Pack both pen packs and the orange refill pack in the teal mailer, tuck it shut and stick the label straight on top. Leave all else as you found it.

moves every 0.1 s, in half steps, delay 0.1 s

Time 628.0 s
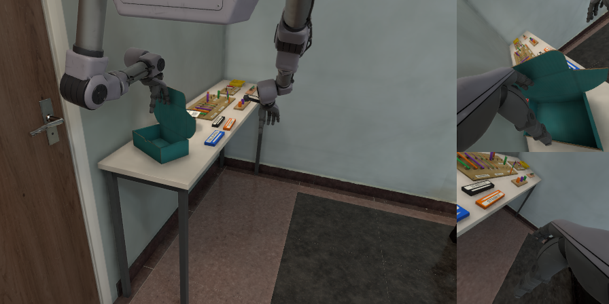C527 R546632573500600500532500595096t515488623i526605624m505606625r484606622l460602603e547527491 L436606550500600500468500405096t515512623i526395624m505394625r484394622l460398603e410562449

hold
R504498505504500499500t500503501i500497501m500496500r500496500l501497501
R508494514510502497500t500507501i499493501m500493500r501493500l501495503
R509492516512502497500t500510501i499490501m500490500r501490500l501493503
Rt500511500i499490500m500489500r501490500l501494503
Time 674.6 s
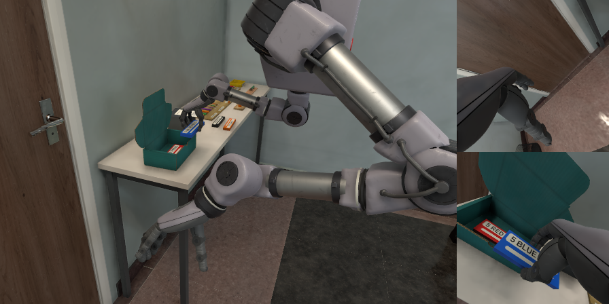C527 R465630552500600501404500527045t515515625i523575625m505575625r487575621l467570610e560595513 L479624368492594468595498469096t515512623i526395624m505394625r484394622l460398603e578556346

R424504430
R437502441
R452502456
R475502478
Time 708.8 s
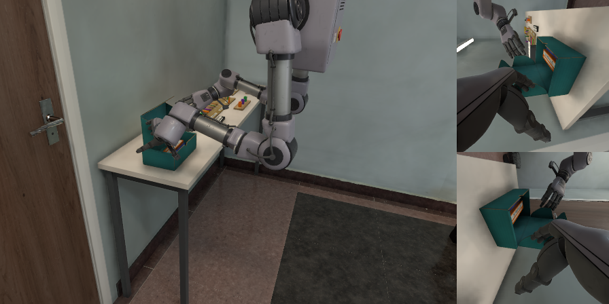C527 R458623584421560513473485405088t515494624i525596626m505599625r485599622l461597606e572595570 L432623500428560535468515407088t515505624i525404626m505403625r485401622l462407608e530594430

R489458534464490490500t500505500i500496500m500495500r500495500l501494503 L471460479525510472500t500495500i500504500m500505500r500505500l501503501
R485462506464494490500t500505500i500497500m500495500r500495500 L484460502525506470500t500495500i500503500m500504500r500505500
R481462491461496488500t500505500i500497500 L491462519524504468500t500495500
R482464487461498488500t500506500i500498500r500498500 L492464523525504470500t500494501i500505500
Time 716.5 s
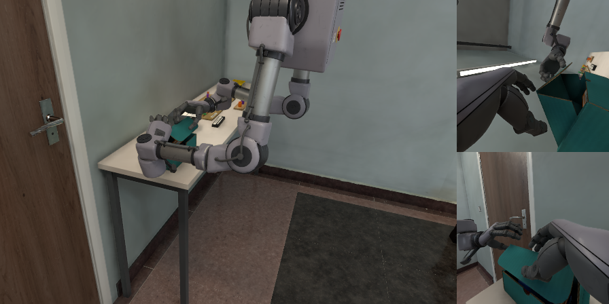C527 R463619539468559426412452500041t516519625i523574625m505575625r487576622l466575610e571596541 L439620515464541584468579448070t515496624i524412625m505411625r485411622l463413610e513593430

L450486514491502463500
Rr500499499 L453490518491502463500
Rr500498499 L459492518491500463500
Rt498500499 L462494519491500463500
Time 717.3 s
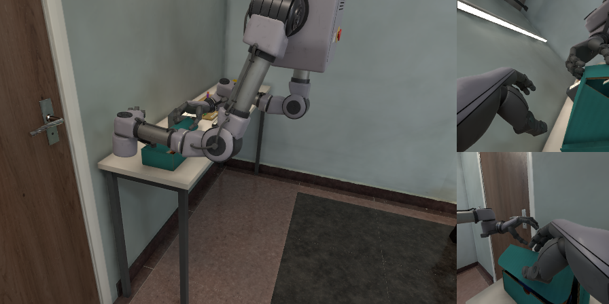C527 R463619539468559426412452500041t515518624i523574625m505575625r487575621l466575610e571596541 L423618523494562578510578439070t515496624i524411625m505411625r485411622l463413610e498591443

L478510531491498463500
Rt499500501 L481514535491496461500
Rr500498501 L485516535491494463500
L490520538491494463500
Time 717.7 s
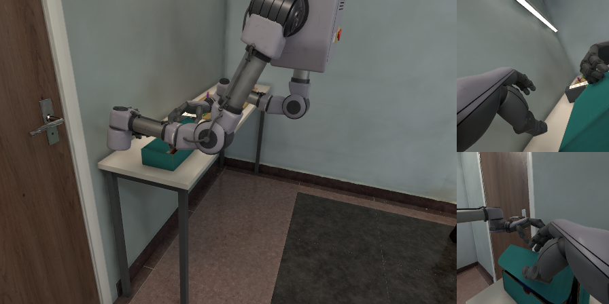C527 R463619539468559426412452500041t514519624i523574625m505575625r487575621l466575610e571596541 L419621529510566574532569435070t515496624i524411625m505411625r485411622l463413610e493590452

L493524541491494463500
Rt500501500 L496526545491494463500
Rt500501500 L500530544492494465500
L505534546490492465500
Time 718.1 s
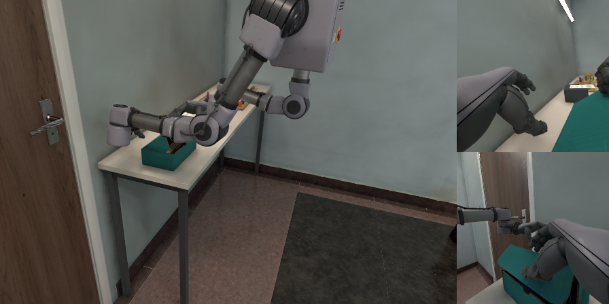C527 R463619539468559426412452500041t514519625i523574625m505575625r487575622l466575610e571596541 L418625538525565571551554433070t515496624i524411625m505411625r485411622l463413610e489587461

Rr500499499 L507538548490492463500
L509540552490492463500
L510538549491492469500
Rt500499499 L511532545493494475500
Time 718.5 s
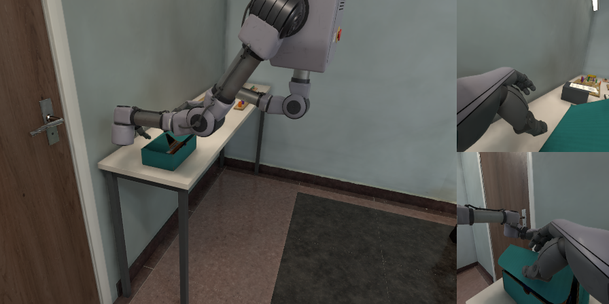C527 R463619539468559426412452500040t515519625i523574625m505575625r487575622l466575610e571596541 L420633548538562569566534433070t515496624i524411625m505411625r485411622l463413610e486583471

L513530538496496485500
L514526535498498492500
L512518526
L508508514
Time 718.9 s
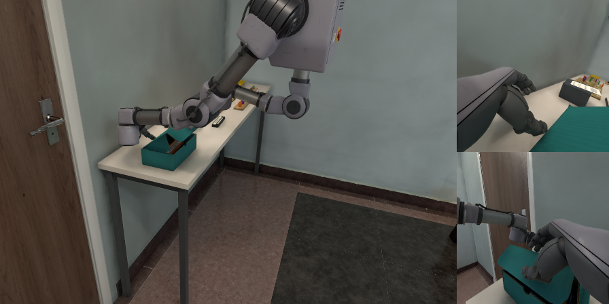C527 R463620539468559426412452500041t515519624i523574625m505575625r487575621l466575610e571596541 L423639556542559568571526434070t515495624i524411625m505411625r485411622l463413610e483580476

hold
Rt500500501
hold
hold
Lt501502500
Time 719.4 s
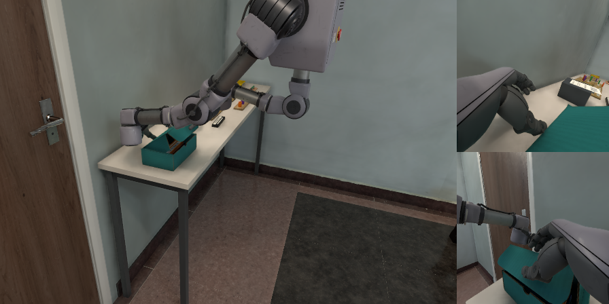C527 R463619539468559426412452500041t515519625i523574625m505575625r487575621l466575610e571596541 L424639557542560568570526434069t515495624i524411625m505411625r485411622l463413610e483580477

L499502498
hold
Rt499500500r500500501
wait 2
R496510501501498504500 Lt500502500
R492518502505498509500r500500499
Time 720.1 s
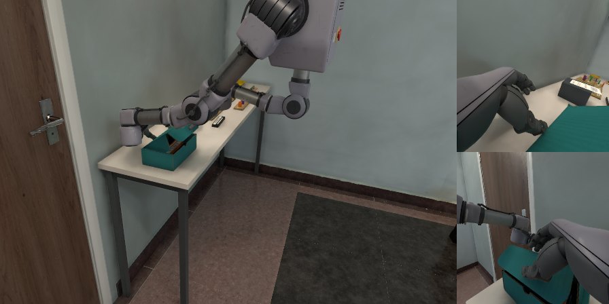C527 R463620539468559426412452500041t516519625i523574625m505575625r487575622l466575610e570596541 L423639557542560568571526434070t516495625i524411625m505411625r485411622l463413610e483580477

R488522503507496509500
R486520502506494507500t498501499r500499499
R484520502505492503500 Lt499503499
R484520502506492500500
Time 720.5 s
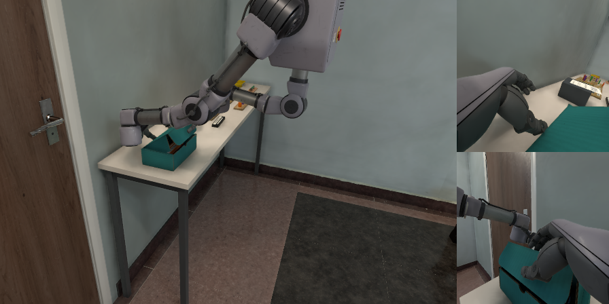C527 R460624540468560427415448494042t516518624i523574625m505575625r487576621l466575610e567596545 L423639557542560568571526434069t516495625i524411625m505411625r485411622l463413610e483580477

R486520502508490498500
R489522499508488500500
R497524497510490505500t497503500 Lt500503500
R505524496510494512500t497504500
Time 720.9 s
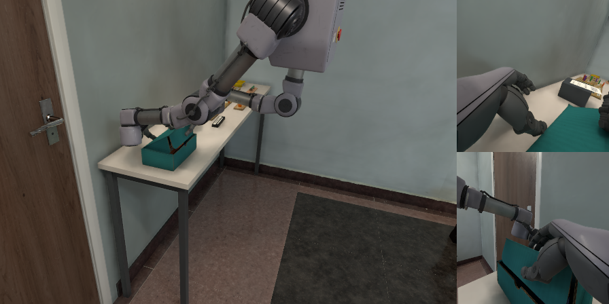C527 R458628540473563428416448486043t516517624i523574625m505576625r487576621l466575610e562596547 L423639557542560568571526434070t515495624i524411625m505411625r485411622l463413610e483580477

R509522495508496512500t498503500l500501500 Lt500503500
R509520495507496510500t500507499i500497499m500498499l501498500
R507514494t500510498i500495499m500497499r500499500l501495500
R505508496502498501500t500509499i500496500
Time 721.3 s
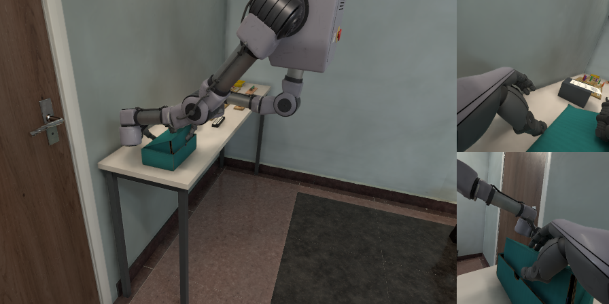C527 R459631540469565431421442481042t516517624i523573625m505576625r487577621l466574610e564596548 L423639557542560568570526434070t514496624i524411625m505411625r485411622l463413610e483580477

Rm500496499 Lt501503500
R501502498t499506499i500499500l500501499
Rt499504500m500498500r500499500l500501500 L501496496
Rt500501500i500499500m500499500 L495476481t501502500
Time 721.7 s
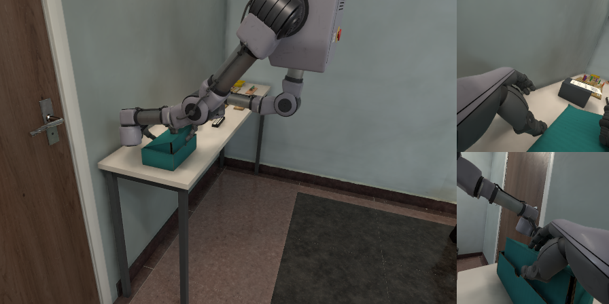C527 R460632540469565431421442480040t516519624i523571625m505576625r487577621l467573609e564596548 L423639557542560568570526434071t515496624i524411625m505411625r485411622l463413610e483580477

Rt500499500i500501500m500501500r500501500 L489454462501500502500
L503444445503502510500
Rt499500500i500501500m500501500r500501500l500501500 L526444437507502519500t500499500
Rt499500500i500501500m500502500r500501500 L545450433509500524500
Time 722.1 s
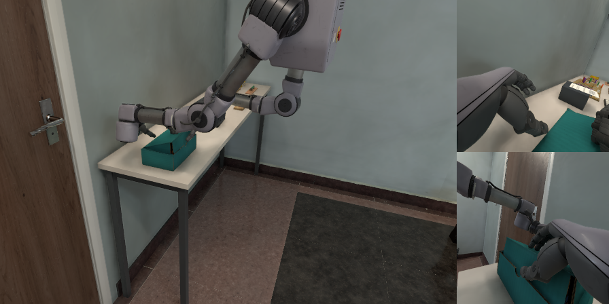C527 R460632539470565431421442480043t517517624i523573625m505577625r486578621l466574610e563596548 L423630548540561569569530434072t515498624i524411625m505411625r485411622l463412610e493588468

Rt499498500i500503500m500503500r500503500l499502500 L555454430510500526500
Rl500502500 L560456433510500528500
Rt499498500m500501500r500502500l500502500 L562458441513502530500
Rm500499500 L567466450513502530500
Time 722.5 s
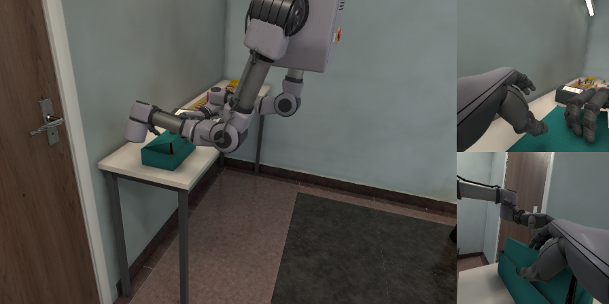C527 R460632539470565431421442480047t517515625i523575625m505580625r486581621l466576610e563596548 L434621535527563573562547436071t515496624i524411625m505411625r485411622l463412610e511595454

Rr500499500 L564478461512502528500
Rr500498500 L547502476507500519500
R500498500m500499500l500499500 L530524487505500509500
R504492505r500498500 L517536495
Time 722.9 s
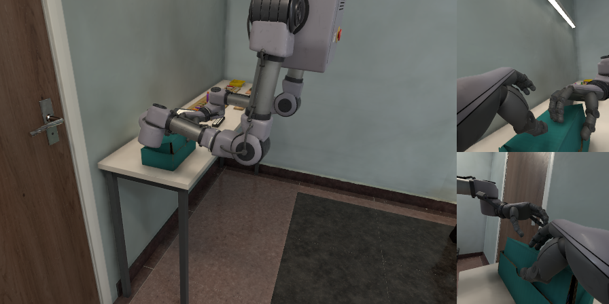C527 R460632539470565431421442480048t516515625i523576625m505579625r486580621l466577610e563596548 L444618528517563576553560439071t515496624i524411625m505411625r485411622l463412610e522596446

R512482511t500501500 L512542497
R521470523i500502500l499503500 L510542497
R526460534t499500500i500503500 L506540498
R528462546 L504534499t498502500
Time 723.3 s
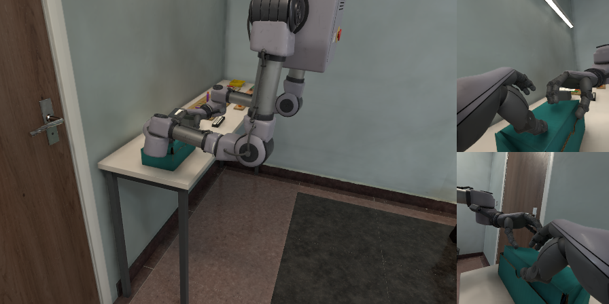C527 R463628542470566431421442480047t516515625i523577625m505579625r486579621l466577610e568597550 L447626527517562577552560440069t516494625i524411625m505411625r485411622l463412610e522596445

R524472554 L500526500
R521478559 L501520502
R517482553 L499514502t498503499
R510488535 L500508500
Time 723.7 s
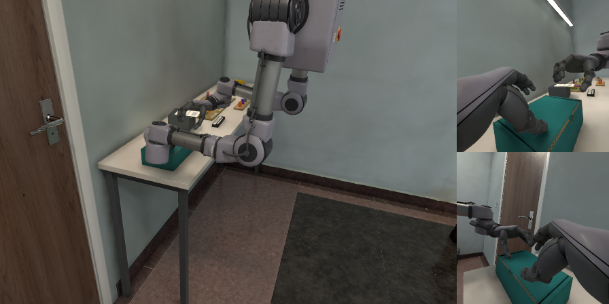C527 R467622553470566431421442480048t515515625i523578625m505579625r486579621l465579610e574596562 L447631527517562577552560440069t516494625i524411625m505411625r485411622l463412610e521596445

R504496513 Lt497503499
Lt496504500
Lt495505500
L501504502
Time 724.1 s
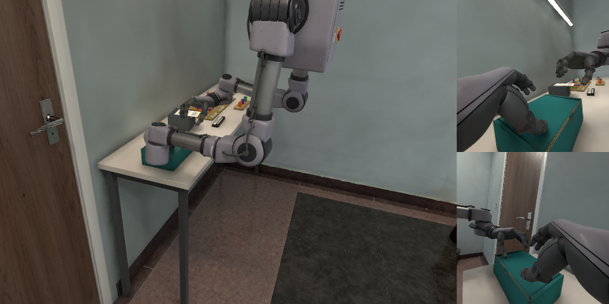C527 R468621556470565431421442480048t515515625i523578625m505579625r486579621l465579610e574596564 L447631527517562577552560440068t517493624i524411625m505411625r485411622l463412610e521596445

Lt495506500
L501500502t494506499
L501490502t494507499
L499476496t494507499
L496462487
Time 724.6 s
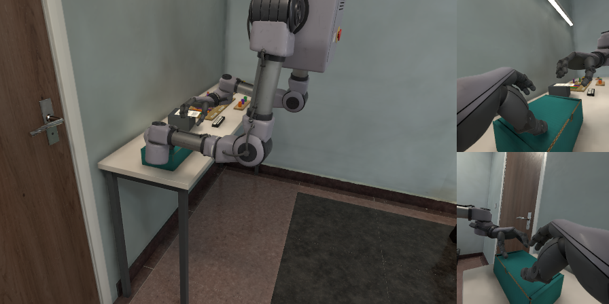C527 R468621556470565431421442480048t515515625i523578625m505579625r486579621l465579610e574596564 L447630527517562576552560439072t513497624i524411625m505411625r485411622l463412610e522596445

L494454479t501499500
L493452477t503496500
L493460481t504496500
hold
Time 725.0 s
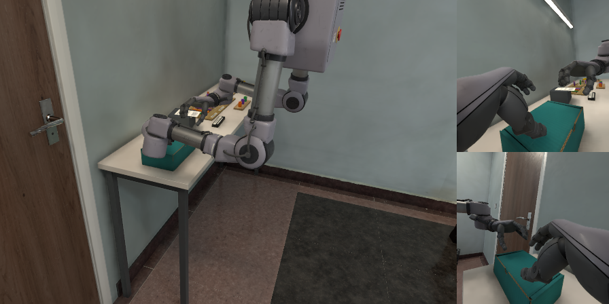C527 R468621556470565431421442480048t515515625i523578625m505579625r486579621l465579610e574596564 L446621523517562576552560439072t513497624i524411625m505411625r485411622l463412610e522596439

hold
hold
hold
Lt500501501i500497500
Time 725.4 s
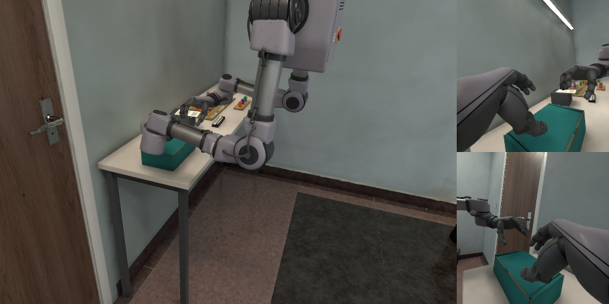C527 R468621556470565431421442480048t515515625i523578625m505579625r486579621l465579610e574596564 L445620522517562577552560440071t515496624i524411625m505411625r485411622l463412610e522596439

Lt500511500i501486497m500492499r500496500l499498499
Lt500526495i503474491m500481495r498484496l498490496
Lt500533488i503468485m500465486r497470490l496481491
Lt500529484i503472483m500467483r496464483l493469480
Li502482488m500479488l494473479
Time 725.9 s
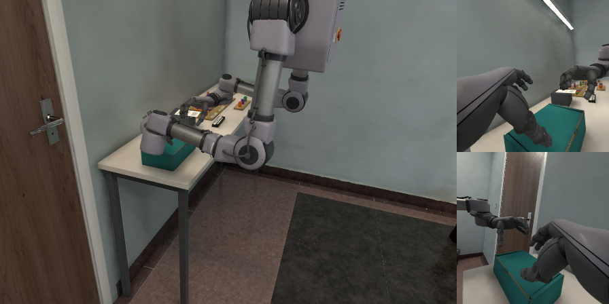C527 R468621556470565431421442480048t515515625i523578625m505579625r486579621l465579610e574596564 L445620522517562577552560440096t515522618i528380614m505383617r483388615l461399604e522596439

Li501492493m500489492r499488492
Lr499495495
Ll499496495
Lr500498498l499496495
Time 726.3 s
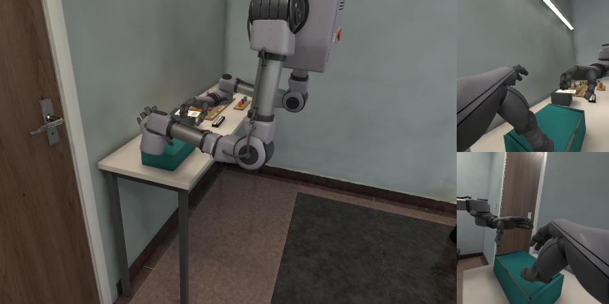C527 R468621556470565431421442480048t515515625i523578625m505579625r486579621l465579610e574596564 L445620522517562577552560440096t516531614i529368604m505367606r481368603l456379587e522596439

Lt500503496
Rt500499500i500502501m500501500
Rt500493501i501509502m500505501r501493498l500498500
Rt500483501i501515502m500515502r502474486l504482496
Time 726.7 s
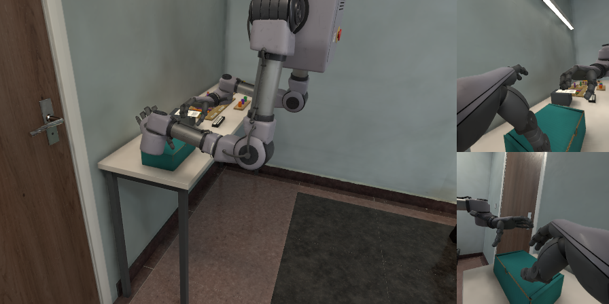C527 R468621556470565431421442480053t515513625i524582626m505580625r487577621l465578610e574596564 L445620522517562577552560440096t515537607i529368604m505367605r481367602l455375582e522596439

Rt500477499i502521499m500522501r502465466l507464481
Rt500481497m500521499r502471453l507463459
Ri501510497m500513498r500487464l503480458
Rl500496474
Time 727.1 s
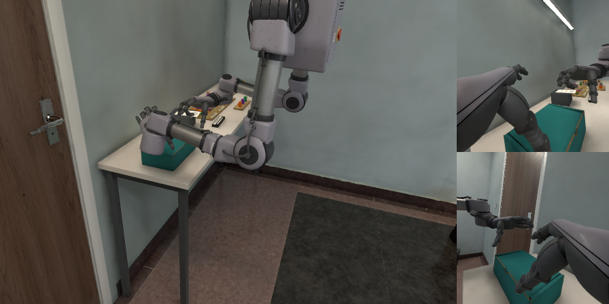C527 R468621556470565431421442480096t515490623i526603625m505604626r489539574l473537571e574596564 L445620522517562577552560440096t515537607i529368604m505367605r481367602l455375582e522596439

Rr500499494l500500491
Rt500499500r500501496l500500495
hold
hold
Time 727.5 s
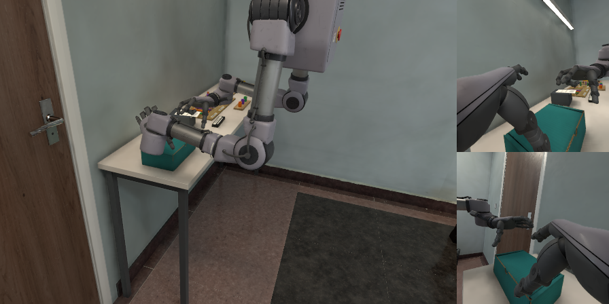C527 R468621556470565431421442480096t515488623i525601626m505606625r489540567l473538560e574596564 L445620522517562577552560440096t515537607i529368604m505367605r481367602l455375582e522596439

B495502498
B482507494
B467513489
B457516486
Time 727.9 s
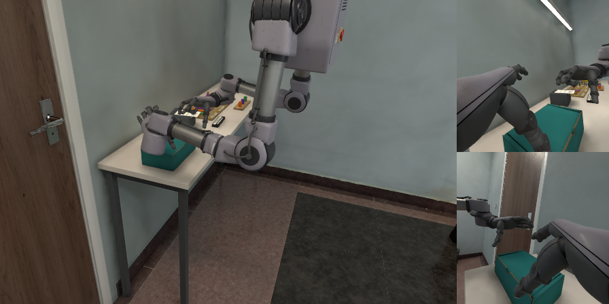C527 R473620553469565431421442481096t515488623i525601626m505606625r489540566l473538559e580596559 L450619520518562576551561439096t515537607i529368604m505367605r481367602l455375582e526596435

B454517485
B462514487
B477509492
hold
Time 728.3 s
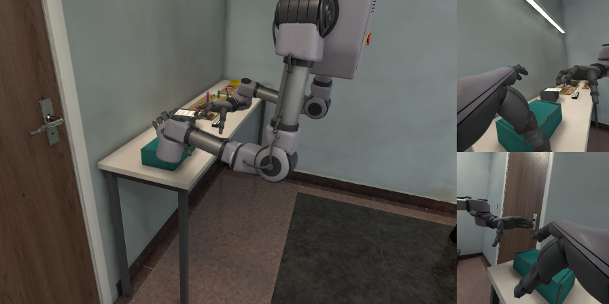C527 R489621543466565432420442484096t515488623i525601626m505606625r489540566l473538559e594596546 L464620511521562576549560437096t515537607i529368604m505367605r481367602l455375582e535596425

L493496506
hold
hold
hold
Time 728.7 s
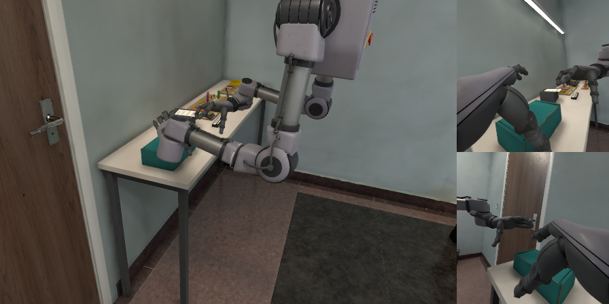C527 R488621544466565432420442484096t515488623i525601626m505606625r489540566l473538559e594596546 L463619512521562576549560437096t515537607i529368604m505367605r481367602l455375582e535596425

hold
hold
hold
R499504511491506496500t500505501i500502499m500499500 L498502499498502501500
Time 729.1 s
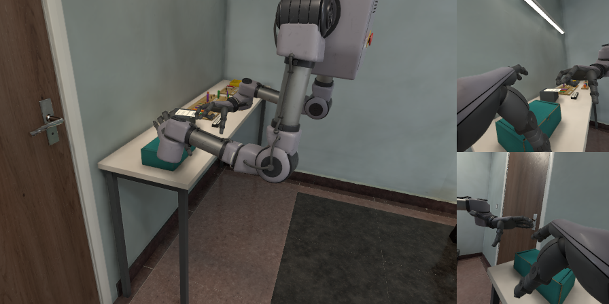C527 R488621544466565432420442484096t515488623i525601626m505606625r489540566l473538559e594596546 L463619512521562576549560437096t515537607i529368604m505367605r481367602l455375582e535596425

R498506523481512491500t500509502i500499500m500496500 L495502497497504503500
R497508534473516487500t500512501i500496499m500492500 L491502498495506505500
R496510538470518484500t500512500i499494499m500490500 L491502498493506506500
R495512539470520484500t500511500i499494499m500489500 L489504497493508506500
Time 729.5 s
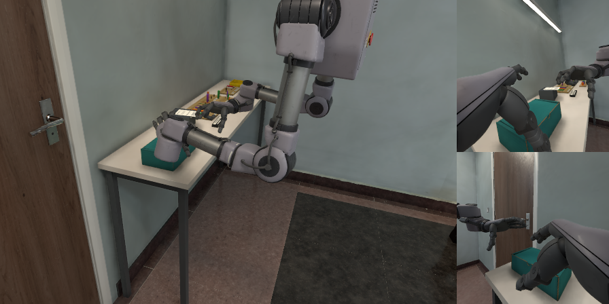C527 R487622550464556426415448501081t515500624i525595626m505598625r489540566l473538559e596595551 L462620511521565573545560433096t515537607i529368604m505367605r481367602l455375582e533596425

R496512537468520484500t500510500i499493499m500489500 L488506495493510506500
R498512536468520484500t500510500i499492500m500489500 L488506495492510509500
R496512538468520484500t500511500i499490500m500489500 L488504495490510509500
R496512538468520484500t500511500i499490500m500489500 L488506495491510507500
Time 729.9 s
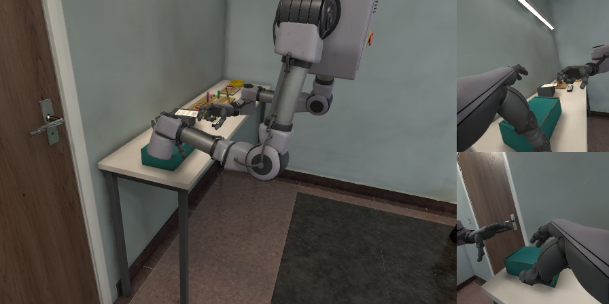C527 R486624557459543420411461524056t515513624i524585626m505584625r489540566l473538559e597594556 L460621510523570567537558427096t515537607i529368604m505367605r481367602l455375582e528595426

R496512538468520484500t500510500i499489500m500489500 L486504496491508507500
R496510537468520482500t500509500i499489500m500489500 L486504496492508509500
R498510536470520484500t500509500i499489500m500489500 L489506497492510509500
R498512536468520484500t500504500i499494500m500495500 L488506495492510509500
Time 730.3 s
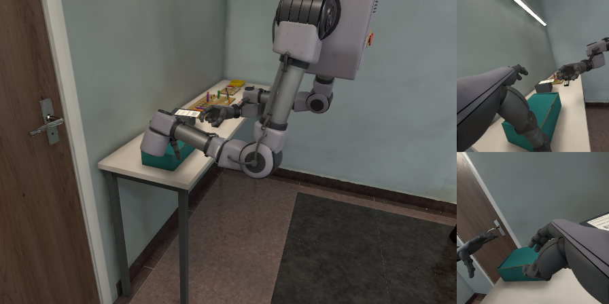C527 R485625565452530418412479543031t515525625i523571626m505570625r489540566l473538559e598593558 L457623509523575562529556422096t515537607i529368604m505367605r481367602l455375582e524594427

R498512536468518484500t500503500i499494500m500495500 L488504495492510509500
R498510536468518484500i500498500m500499500 L488504495491510507500
R498510538468520482500t500508498i500495499m500495499r500500498l500500499 L489506497490510507500
R498512536470520484500t500502500i500498500m500498500r500500499l500500501 L489506497490510509500
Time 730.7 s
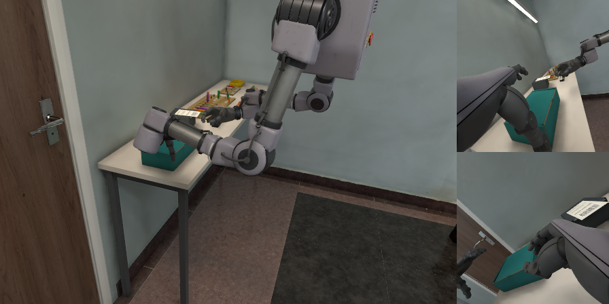C527 R485627573444517419418501557022t515529624i522566625m505566625r489540566l473538559e599593560 L455624508523580555520552417096t515537607i529368604m505367605r481367602l455375582e520594429

R497512534470520484500t500505499i500496499m500497499l500500499 L488506495492510509500
R497512534468520484500t500498500i500501500m500500501r500500501l500500501 L488506495492510509500
R497510534468520484500t500498500i500501500 L488504495491508507500
R498510536468520484500 L489504497491508507500
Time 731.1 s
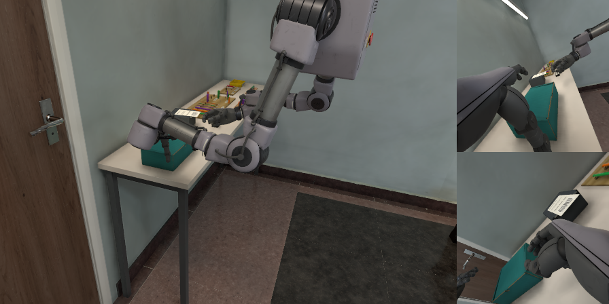C527 R484629580434507425428524565018t515530624i522564625m505564626r489540566l473538560e599592561 L452625506522584549511548413096t515537607i529368604m505367605r481367602l455375582e516593431

R497510534470520484500t500499501 L488506495492510509500
R495510535470520484500 L488506495492510509500
R497508532468520482500 L488506495492510509500
R497508534468520484500 L489506497491510507500
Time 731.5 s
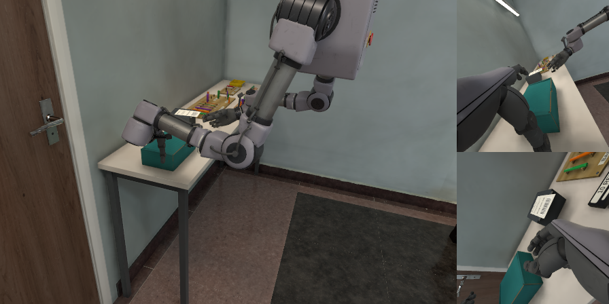C527 R483631588425500434442546567020t515529625i522565625m505564626r489540566l473538560e599593560 L450627505520588543503543410096t515537607i529368604m505367605r481367602l455375582e513592434

R497510534468520484500 L489506497491510507500
R496510537468520482500 L487504498490510509500
R495508535468520482500 L488506495490510509500
R497508534468520484500 L488506495492510509500
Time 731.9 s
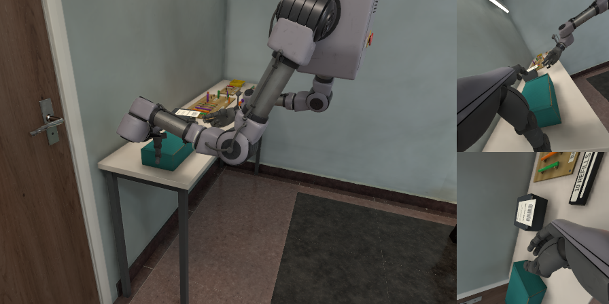C527 R482633595416496446457567561020t515529625i522565625m505564626r489540566l473538560e597593560 L447628504518592536494537407096t515537607i529368604m505367605r481367602l455375582e509591437

R497508534468520484500 L488506495491508507500
R497508534468520482500 L488504495491508507500
R495508533468520484500 L486506496492510509500
R495508533468520484500 L488508495492510509500
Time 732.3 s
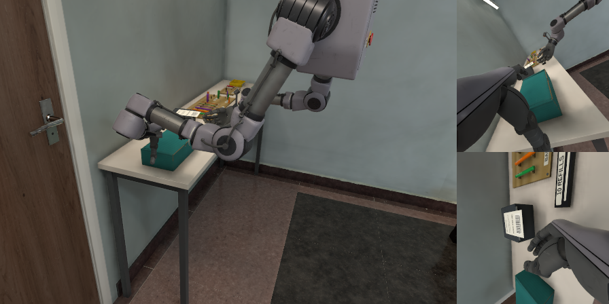C527 R481634603409495459474583549020t515529625i522565625m505564626r489540566l473538560e595593561 L445629503515594529486531406096t515537607i529368604m505367605r481367602l455375582e506589440

R497508532468520484500 L486506496492510509500
R497508534468520482500 L488506495490510507500
R495508535468520484500 L488506495491510507500
R495506535468520484500 L486506496492508509500
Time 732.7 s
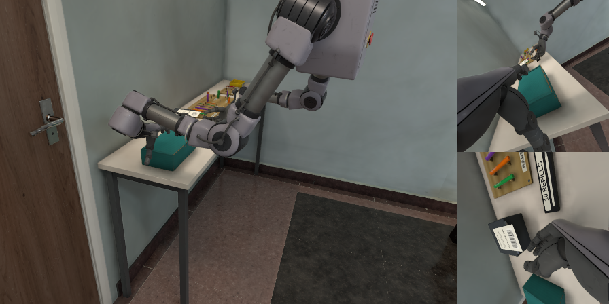C527 R480636610404498473489594531020t515529625i522565625m505564626r489540566l473538560e591592563 L442631502512597523477525406096t515537607i529368604m505367605r481367602l455375582e503588443

R497506534468520482500 L486508496492508509500
R497506534468520482500 L486508496493508506500
R495506533470518484500 L486508494495506505500
R495506526475516486500 L486506494495504504500
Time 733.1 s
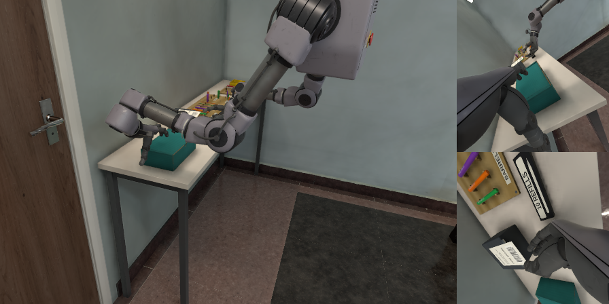C527 R479638618401505486504599510020t515529625i522565625m505564626r489540566l473538560e586591567 L439633500508598518471519406096t515537607i529368604m505367605r481367602l455375582e501586445

R497504520483512490500 L490506495497504503500
R499502511490506495500 L493504498
hold
hold
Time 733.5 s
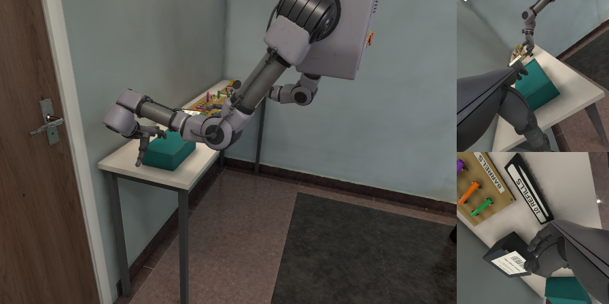C527 R479638621401509491509600501020t515529625i522565625m505564626r489540566l473538560e584590569 L437633500507598516469518406096t515537607i529368604m505367605r481367602l455375582e499585446

hold
L502500499498500501500
hold
R493502498
R480502497
R472502496
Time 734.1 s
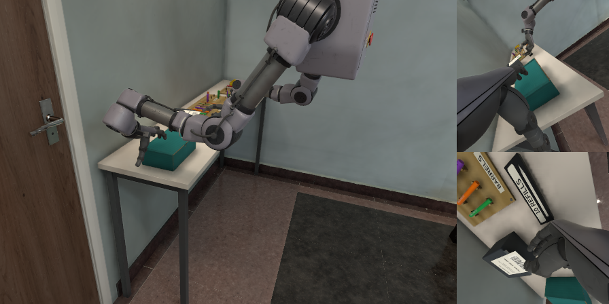C527 R478639620401509491509600501020t515529625i522565625m505564626r489540566l473538560e582590569 L438633500507599516469517406096t515537607i529368604m505367605r481367602l455375582e500585446

R470500496 L498498501
R472500498
R473500499
R479500498
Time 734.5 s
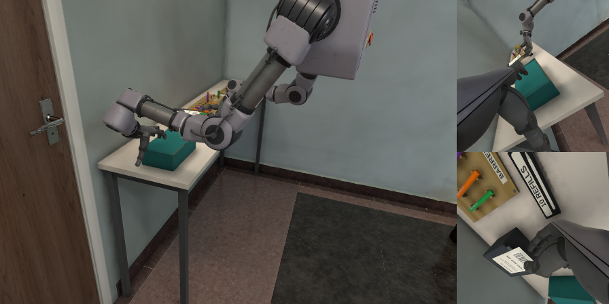C527 R472639620401509491509600501020t515529625i522565625m505564626r489540566l473538560e576589568 L437633500507599516469517406096t515537607i529368604m505367605r481367602l455375582e500585446

hold
hold
hold
R500500500
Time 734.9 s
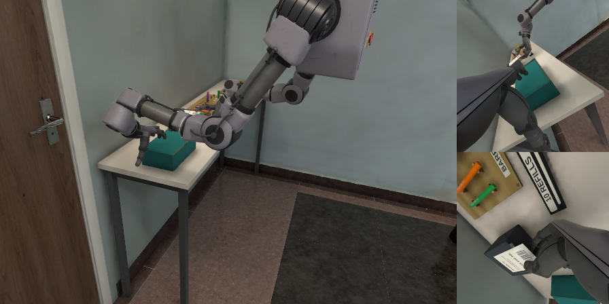C527 R470639620401509491509600501020t515529625i522565625m505564626r489540566l473538560e574589568 L437633500507599516469517406096t515537607i529368604m505367605r481367602l455375582e499585446

Rt500503500i500499500m500497500
Rt500506500i500496500m500494500
Ri500495500m500494500
Rt500505500i500495500m500494499
